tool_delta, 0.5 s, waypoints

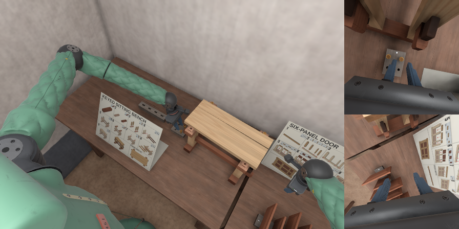R 492 910 254, 9 99 10, 70 -14 70, 63. L 34 1098 645, 28 94 -19, -57 0 -82, 28. Base. Camera 1193, -1 83 55, 100 1 0

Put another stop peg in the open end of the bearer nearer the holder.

R500500500 L493500542500501499500 B500500500
